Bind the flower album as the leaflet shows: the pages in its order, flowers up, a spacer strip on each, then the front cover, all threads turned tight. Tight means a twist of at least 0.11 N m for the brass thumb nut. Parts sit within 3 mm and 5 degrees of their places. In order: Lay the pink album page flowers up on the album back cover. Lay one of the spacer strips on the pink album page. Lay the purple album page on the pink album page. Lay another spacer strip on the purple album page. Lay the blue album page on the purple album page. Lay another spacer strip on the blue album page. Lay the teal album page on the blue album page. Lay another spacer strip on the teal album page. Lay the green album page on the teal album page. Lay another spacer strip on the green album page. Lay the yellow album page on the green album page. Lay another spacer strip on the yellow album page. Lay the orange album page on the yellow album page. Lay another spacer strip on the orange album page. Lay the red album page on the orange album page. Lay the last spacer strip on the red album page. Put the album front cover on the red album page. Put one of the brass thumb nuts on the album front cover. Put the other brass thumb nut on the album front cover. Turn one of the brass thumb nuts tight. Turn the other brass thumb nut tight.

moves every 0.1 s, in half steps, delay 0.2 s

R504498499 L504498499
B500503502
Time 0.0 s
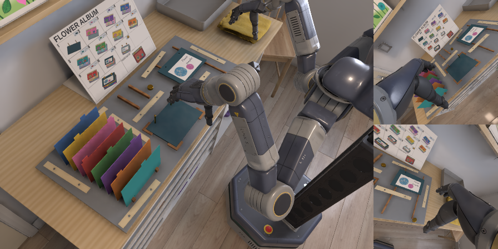C556 R567662470500600500431500573096t515488623i521606624m504606625r487607622l472604602e619666410 L518653367500600500569500428096t515512623i521394624m504394625r487393622l472396602e564661307

B502510506
B503520511
B505530516
R495500495 B506538521
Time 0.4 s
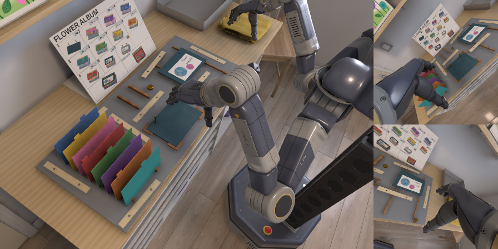C556 R564662468500600500430500572096t515488623i521606624m504606625r487607622l472604602e617665409 L517652364500600500570500428096t515512623i521394624m504394625r487393622l472396602e563661306

B507545525
B507550528
L504498499 B507553530
B507554531
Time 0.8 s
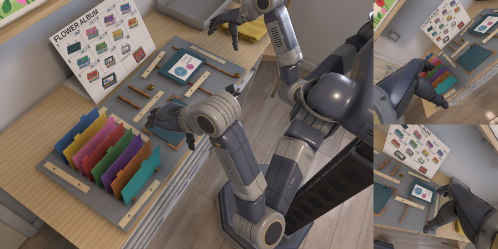C556 R543662451500600500426500567096t515488623i521606624m504606625r487607622l472604602e603665397 L503653343500600500575500433096t515512623i521394624m504394625r487393622l472396602e555661291

B507554531
B507552529
B507547527
B506541524
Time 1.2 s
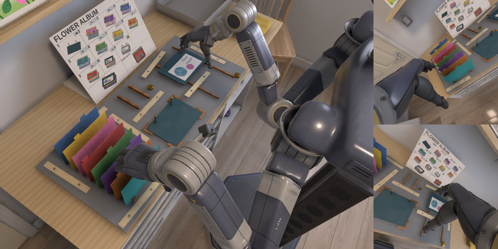C556 R518662425500600500420500559096t515488623i521606624m504606625r487607622l472604602e583665377 L488653314500600500581500441096t515512623i521394624m504394625r487393622l472396602e546661267

B505534519
B504525514
B503516509
hold
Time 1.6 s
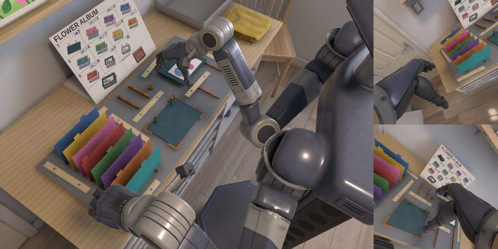C556 R502662405500600501416500554096t515488623i521606624m504606625r487607622l472604602e568665360 L479653292500600500584500446096t515512623i521394624m504394625r487393622l472396602e539660248

hold
hold
hold
hold
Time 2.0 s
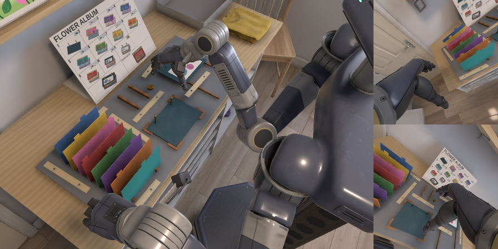C556 R500662402500600500415500553096t515488623i521606624m504606625r487607622l472604602e565665357 L478653290500600500585500447096t515512623i521394624m504394625r487393622l472396602e538660243

hold
hold
hold
hold
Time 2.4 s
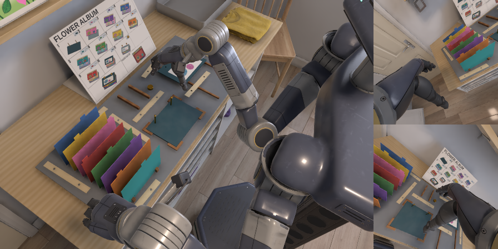C556 R499662402500600500415500553096t515488623i521606624m504606625r487607622l472604602e565665357 L478653289500600500585500447096t515512623i521394624m504394625r487393622l472396602e538661244

E491501
E468505
E436510
E409514
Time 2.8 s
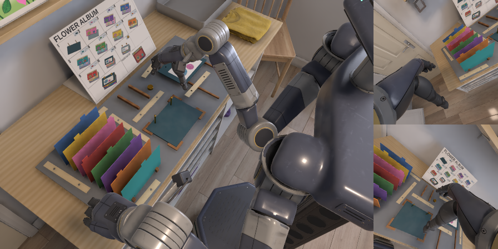C556 R499662402500600500415500553096t515488623i521606624m504606625r487607622l472604602e565665357 L478653289500600500585500447096t515512623i521394624m504394625r487393622l472396602e538661244

E398515
E407514
E436510
hold
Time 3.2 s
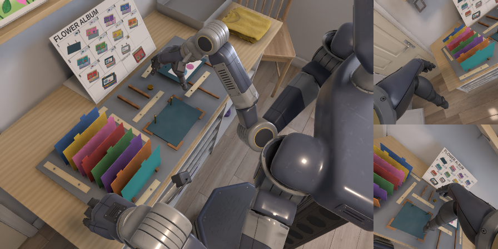C556 R499662402500600500415500553096t515488623i521606624m504606625r487607622l472604602e565665357 L478653289500600500585500447096t515512623i521394624m504394625r487393622l472396602e538661244

hold
hold
hold
hold
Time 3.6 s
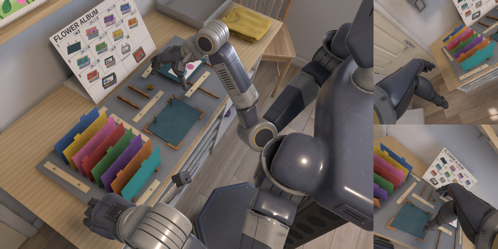C556 R499662402500600500415500553096t515488623i521606624m504606625r487607622l472604602e565665357 L478653289500600500585500447096t515512623i521394624m504394625r487393622l472396602e538661244

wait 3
Li501500500r500513502l500503502
Li502500500m501500500r500540494l502524507
Li502500500m502500500r502560468l506556494
Lr503549450l507560465
Lr503522455l504535454
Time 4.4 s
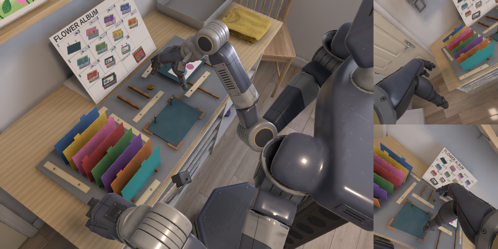C556 R499662402500600500415500553096t515488623i521606624m504606625r487607622l472604602e565665357 L478653289500600500585500447096t515512623i523395624m505394625r487425619l473413609e538661244

Ll501507469
Ll500497489
Lr500500498l501500497
Lr500500499l501500498
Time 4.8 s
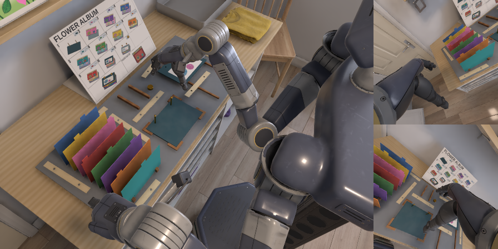C556 R499662402500600500415500553096t515488623i521606624m504606625r487607622l472604602e565665357 L478653289500600500585500447096t515512623i523394624m506394625r490460568l478461564e538661244

Ri501500500r500487501l500497502 Ll500500498
Ri502500500m501500500r500460494l502476507 Ll500500498
Ri502500500m502500500r502440468l506444494
Rm502500500r503451451l507441464
Rr502478455l504465454
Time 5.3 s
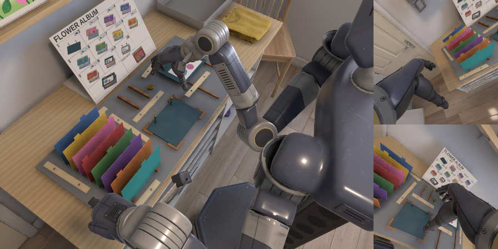C556 R499662402500600500415500553096t515488623i523605624m505606625r487575619l473587609e565665357 L478653289500600500585500447096t515512623i523394624m506394625r490460567l479461560e538661244

Rr501496477l501493469
Rl500501487
Rr500500498
R501498502
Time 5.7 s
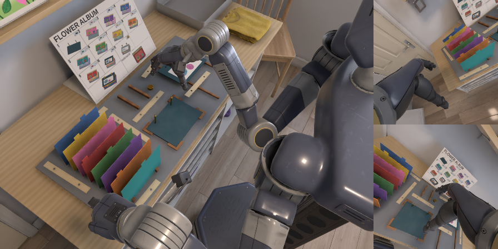C556 R499662402500600500415500553096t515488623i523606624m506606625r490540568l478539564e565665357 L478653289500600500585500447096t515512623i523394624m506394625r490460567l479461560e538661244

R493496504501498502500r500501499
R483490511503496505500e489502516
R472486520506494506500e481504531
R461484529507492507500e476504541
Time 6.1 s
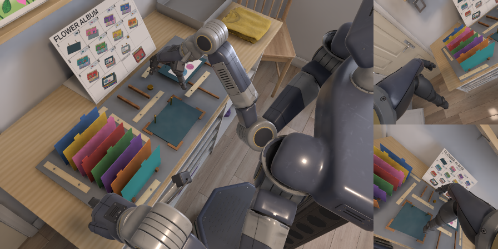C556 R498662403499600501415499552096t515488623i523606624m506606625r490540567l478539560e565665357 L478653289500600500585500447096t515512623i523394624m506394625r490460567l479461560e538661244

R453484534509490511500e475504546
R447484540509490511500e472506557
R443486548511488510500e471506570
R442490558511488510500e474506580
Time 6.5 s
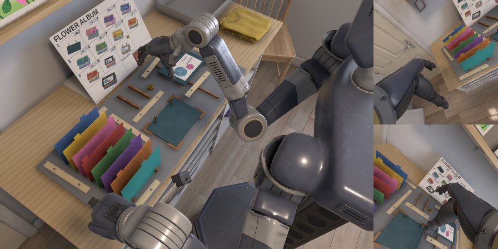C556 R488658409493600507412491546096t515488623i523606624m506606625r490540566l479539560e560666365 L478653289500600500585500447096t515512623i523394624m506394625r490460567l479461560e538661244

R444500565510488508500e479506586
R450510574509488504500e483506593
R455522582506490501500e490506601
R463534592504492500500e498506603
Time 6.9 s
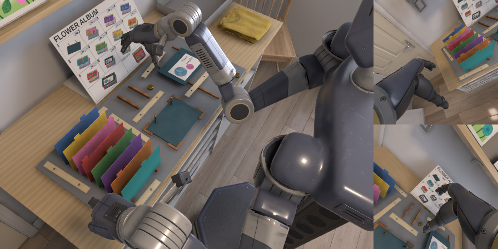C556 R474658423488598514408483537096t515488623i523606624m506606625r490540566l479539560e554667383 L478653289500600500585500447096t515512623i523394624m506394625r490460567l479461560e538661244

R474546599501492497500e509508601
R489556603498496497500e518508600
R502564609495500496500e524506598
R515570611491502494500e532506589
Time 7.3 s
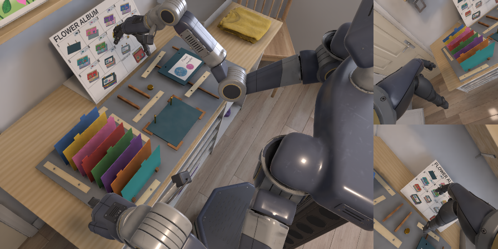C556 R466667443490598516406485531096t515488623i523606624m506606625r490540566l479539560e553668405 L478653289500600500585500447096t515512623i523394624m506394625r490460567l479461560e538661244

R527572608490504495500e535506582
R535568601490508495500e537504574
R541564592490510495500e538502564
R545558583489510497500e536502553
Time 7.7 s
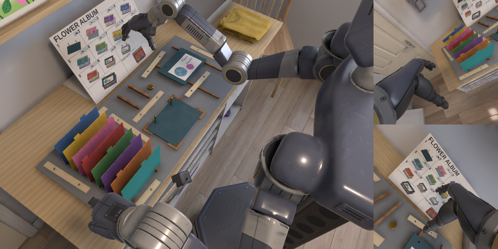C556 R470683467496599510406492534096t515488623i523606624m506606625r490540566l479539560e559669425 L478653289500600500585500447096t515512623i523394624m506394625r490460567l479461560e538661244

R543550570491508496500e532502544
R537538555492508498500e526500533
R529526539494506499500e519500523
R519516523497504499500
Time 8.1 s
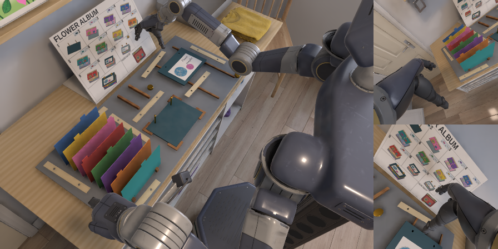C556 R479695484500600502409499540096t515488623i523606624m506606625r490540566l479539560e567670437 L478653289500600500585500447096t515512623i523394624m506394625r490460567l479461560e538661244

hold
R504498502
hold
hold
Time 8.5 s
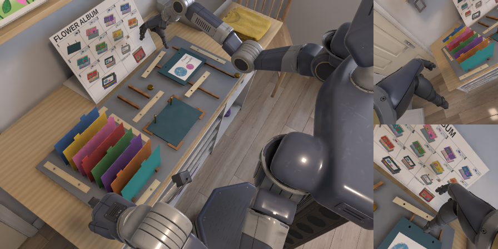C556 R482698488500600500410500543096t515488623i523606624m506606625r490540566l479539560e570670441 L478653289500600500585500447096t515512623i523394624m506394625r490460567l479461560e538661244

hold
hold
R504498500
R506498499
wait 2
R503514501t500502501i500496501m500498500 L497504514t500498501i500504501m500502500
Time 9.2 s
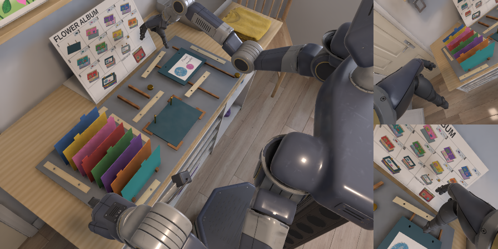C556 R482698488500600500410500543096t515488623i523606624m506606625r490540566l479539560e570670441 L478653289500600500585500447096t515512623i523394624m506394625r490460567l479461560e538661244

R503532501t500510501i500486501m500489500 L487508529t500490501i500514501m500511500
R503552501t500511501i500486501m500488500 L479514549t500489501i501514501m500512500
R501562502t500513501i501489500m500488500 L472520565t500487501i501511500m500512500
R503556501t500512500i501489500m500488500 L470524573t500488500i500511500m500512500
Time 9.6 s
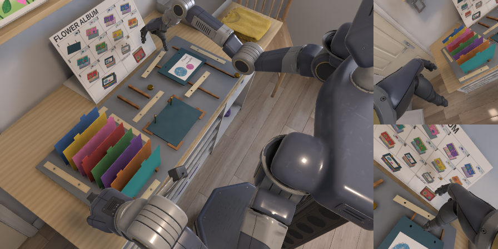C556 R482703488500600500410500543087t515495624i523595626m506599625r490540566l479539560e570672440 L476654293500600500585500447088t515506624i523405626m506401625r490460567l479461560e536661245

R504540500t500512500i500489500m500488500 L469524576t500488500i500511500m500512500e457498525
R503518501t500511500i500489500m500488500 L469524576t500489500i500511500m500512500e457494525
Rt500511500i500488500m500488500 L468522574t500489500i500512500m500512500
Rt500510500i500495500m500488500 L468522574t500490500i500512500m500512500
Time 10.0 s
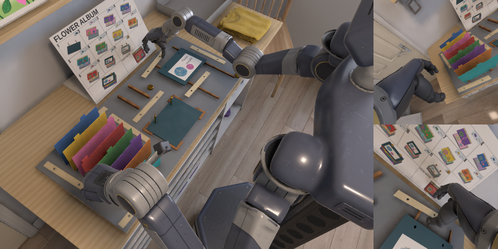C556 R482714488500600500410500543057t515510625i524581626m506584625r490540566l479539560e572675438 L468660310500600500585499447058t515490625i524419626m506416625r490460567l479461560e527661250

Rt500509500i500494500m500495500 L467524575t500491500i500513500m500512500
Rt500503500m500496500 L467526575t500490500i500507500m500511500
Rt500503500 L468524574t500490500i500505500m500505500
Rt500503499i500497499m500497499r500500499l500500499 L468522574t500499499i500503499
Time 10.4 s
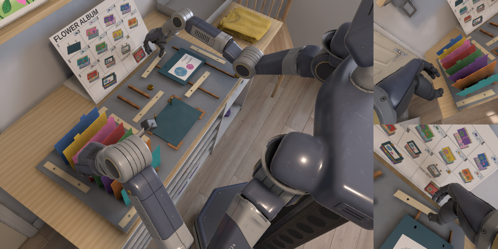C556 R482714488500600500410500543035t515521625i524571626m506572625r490540566l479539560e572675438 L460666326501600500585499447030t515478625i524435626m506432626r490460567l479461560e516660257

Rt500507499i499496499m500496499r500500497l501500497 L468522574t500496499i499504499m500504499r500499498l500500498e460492546
Rt500501500i500501500m500499500r500499500l501500500 L468524574t500497500i500500499m501502500r500499500l500500499e461490548
Ri500502500r500500501l500500501 L467524575t500497500i500501500m500501500r499500500e463494554
L467524575t500494499i500502500m500502499r500500498l500499498e465496557
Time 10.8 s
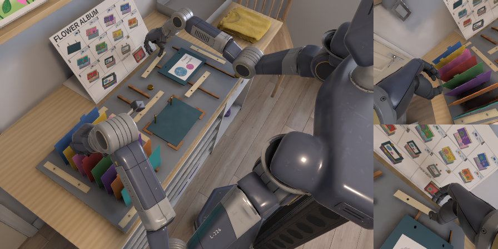C556 R482714488500600500410500543026t515526624i523567625m506568625r490540565l479539558e572675438 L452671343500600500585499447019t515472624i523439625m506437625r490460565l479461559e507660267

Rm500501500 L468524574t500499500i500499501m500499500r500500501l500500501e469496557
L471530567m500499500r500500501e476500555
L476536555m500499501e485506545
L488538533501502502500
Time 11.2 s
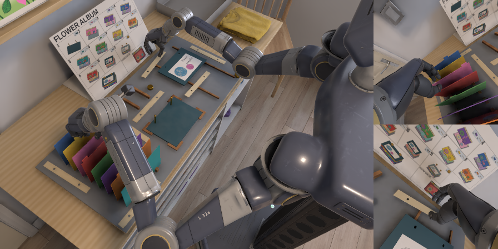C556 R482714488500600500410500543030t515524624i524569625m506569625r490540566l478539560e572675438 L444677360501600500585499447014t515468624i524439625m506438625r490460566l478461559e499658279

L496532512
R503498498 L501518502
hold
hold
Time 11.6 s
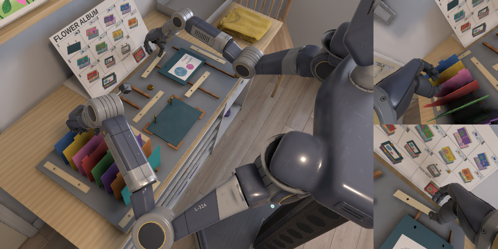C556 R482714488500600500410500543030t515524624i524569625m506569625r490540566l478539560e572675438 L441685366500600500584500446016t515469624i524438626m506437626r490460566l478461560e497661286

hold
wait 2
L503496498
hold
L504498500
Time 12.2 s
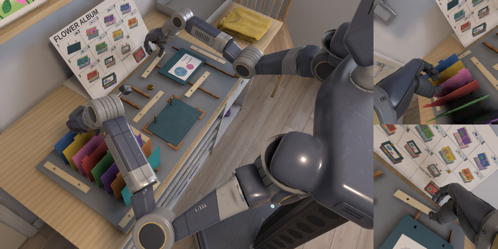C556 R482714488500600500410500543030t515524624i524569625m506569625r490540566l478539560e572675438 L441685366500600500584500446016t515469624i524438626m506437626r490460566l478461560e498661286

hold
hold
L502512499
L502528499
L501536497
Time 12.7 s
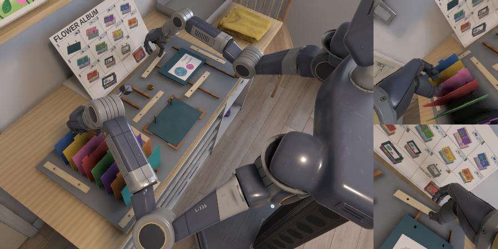C556 R482714488500600500410500543030t515524624i524569625m506569625r490540566l478539560e572675438 L442685366500600500584500446016t515469624i524438626m506437626r490460566l478461560e498661286

L499536498
L502534499
L502528499
L502514499
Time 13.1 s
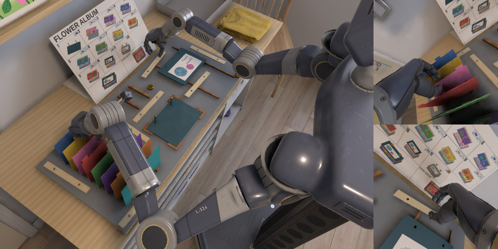C556 R482714488500600500410500543030t515524624i524569625m506569625r490540566l478539560e572675438 L441693366500600500584500446016t515469624i524438626m506437626r490460566l478461560e500665285

L503502501
hold
hold
Lt500496500i500505500m500505500
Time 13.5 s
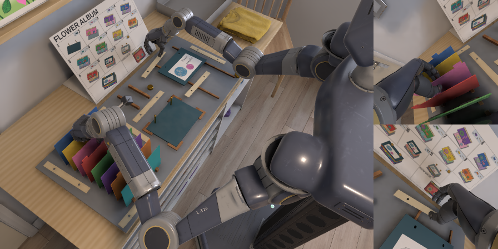C556 R482714488500600500410500543030t515524624i524569625m506569625r490540566l478539560e572675438 L441697366500600500584500446016t515469624i524438626m506438626r490460566l478461560e501667285

Li500506500
Lt500496500i500507499m500506499
Lt500496500i500507499m500506499
Lt500496500i500506500m500505500
Lt500496500m500504500
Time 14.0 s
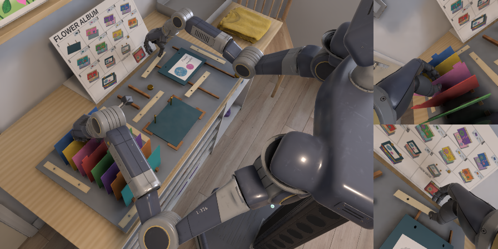C556 R482714488500600500410500543030t515524624i524569625m506569625r490540566l478539560e572675438 L441697366500600500584500446007t515465624i524444626m506443625r490460566l478461560e501667285

Lt500499500i500501500m500501500
Lt501486495i498507497m500506497r500500498l501500499
Lt503472486i496514493m499512492r500500497l501500497
Lt505463479i495519490m498517489r500500497
Lr500500497l501500497
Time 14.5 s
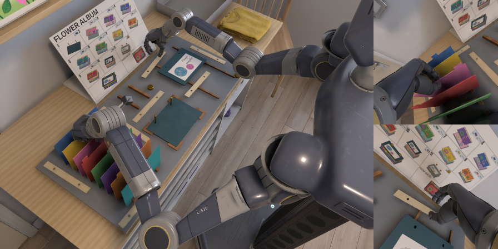C556 R482714488500600500410500543030t515524624i524569625m506569625r490540566l478539560e572675438 L441697366500600500584500446000t515462624i524448626m506448625r490460566l479461560e501667285

L503496498i495520490r500500497
L503482498r500500497l501499497e491484501
L504464502r500500497
L512446516
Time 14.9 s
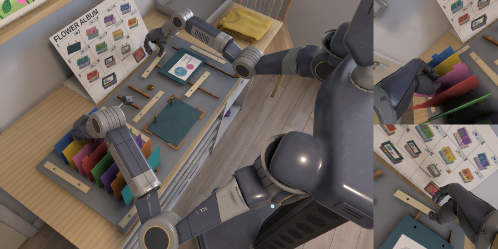C556 R482714488500600500410500543030t515524624i524569625m506569625r490540566l478539560e572675438 L441697366500600500584500446000t515459623i522449625m507449624r490460562l479461556e501667285

L524434535r500499497l500500498
L539440558
L552454576e473468555
L557466584r500499499l500499499e475468563
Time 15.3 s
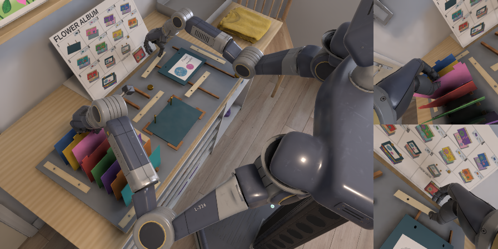C556 R482714488500600500410500543030t515524624i524569625m506569625r490540566l478539560e572675438 L444686369500600500584500446000t515459623i523449625m507449624r490460559l479460553e497662288

L559474586e481474571
L560480588e487480577
L561486587501500502500r499499499l500499499e492484578
L568494575505500508500e499496559
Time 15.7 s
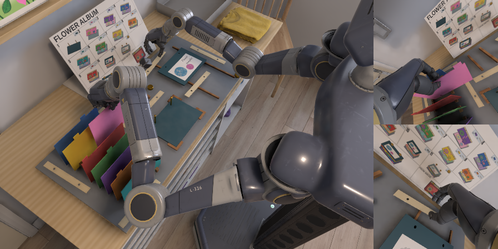C556 R482714488500600500410500543030t515524624i524569625m506569625r490540566l478539560e572675438 L455678388500600500584500446000t515459623i523449625m507449624r490459557l479459552e492655301

L575498557511500517500e504510537
L572502525516500525500e508524509
L564504497519500531500e510532482
L560508486521500529500e512536474
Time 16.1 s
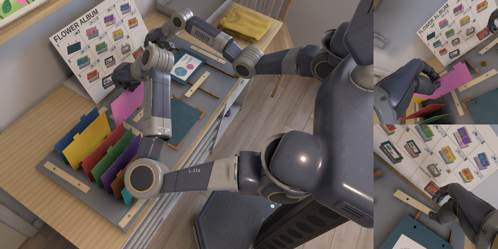C556 R482714488500600500410500543030t515524624i524569625m506569625r490540566l478539560e572675438 L470677405493600504584508447000t515459623i523449625m507449624r490458556l478458551e491654314

L559510485521500529500
L557514486520500532500
L555516487520500532500
L556518488519500531500e516532492
